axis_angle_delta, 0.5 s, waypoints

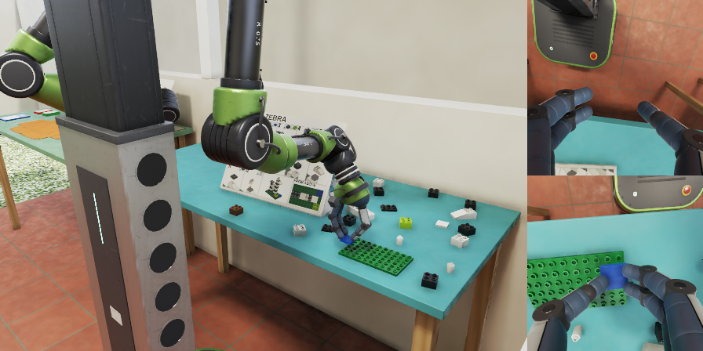R 331 -268 58, 1 3 -100, -2 100 3, 14, tips 0 -15 145, 12 16 147, -12 16 147. L 128 269 138, 0 0 -100, -8 100 0, 50, tips 0 34 145, 12 -33 146, -12 -33 146. Base. Camera -512 -770 581, 68 64 -35, 68 -73 -2

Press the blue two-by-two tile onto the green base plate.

right position: 0.5 0.1 -0.1; rotation: -0.30 0.95 -0.06 0.3; gripper: 0.0; thumb: 0.0 3.2 -1.8; index: 0.0 -2.6 -1.3; middle: 0.0 -2.6 -1.3
left position: 0.5 0.2 -0.1; rotation: -0.31 0.95 0.04 0.3; gripper: 5.0; thumb: 0.0 0.0 0.0; index: 0.0 0.0 0.0; middle: 0.0 0.0 0.0
base: -0.6 -0.2 0.0
